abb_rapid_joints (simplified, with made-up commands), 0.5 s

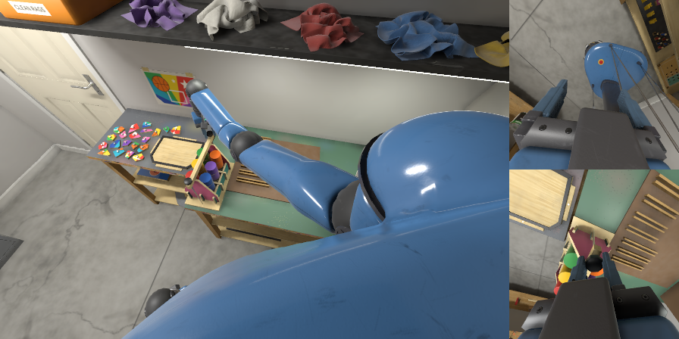R joints -8 56 42 0 -98 14, 713 -126 1106, -1 0 -100, -10 -99 0, 31. L joints 3 -42 122 0 -80 0, 171 220 885, 0 0 -100, 5 -100 0, 94. Torso joints 829. Base. Head -28 58. Camera 91 -32 1741, 47 -25 -85, -47 -88 0
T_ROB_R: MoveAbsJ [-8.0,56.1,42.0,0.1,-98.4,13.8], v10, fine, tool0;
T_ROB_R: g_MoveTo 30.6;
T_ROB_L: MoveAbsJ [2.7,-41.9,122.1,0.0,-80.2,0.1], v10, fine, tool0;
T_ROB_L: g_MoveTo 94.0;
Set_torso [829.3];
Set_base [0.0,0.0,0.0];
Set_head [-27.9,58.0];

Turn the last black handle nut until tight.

T_ROB_R: MoveAbsJ [-8.0,55.8,42.7,-0.2,-98.3,75.9], v10, fine, tool0;
T_ROB_R: g_MoveTo 24.8;
Set_base [-0.1,-0.1,0.0];
Set_head [-28.0,57.9];
